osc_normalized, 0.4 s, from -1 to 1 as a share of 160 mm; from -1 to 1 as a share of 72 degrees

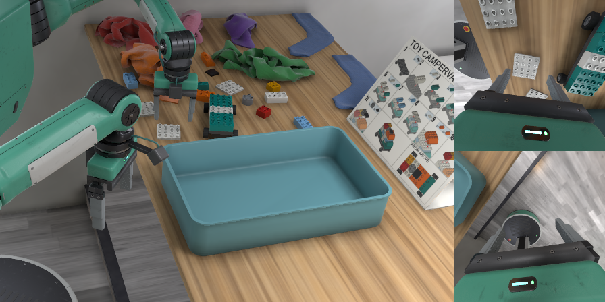R 505 -205 226, 0 0 -100, 0 -100 0, 110. L 425 373 59, 0 0 -100, 94 34 0, 80. Base. Camera 891 -1080 1025, -17 80 -57, 96 27 10

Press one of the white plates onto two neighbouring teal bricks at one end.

[0.000, 0.000, 0.000, 0.000, 0.000, 0.000, -1.00, -0.031, -0.021, -0.051, 0.003, 0.002, 0.005, -0.45, 0.000, 0.000, 0.000]
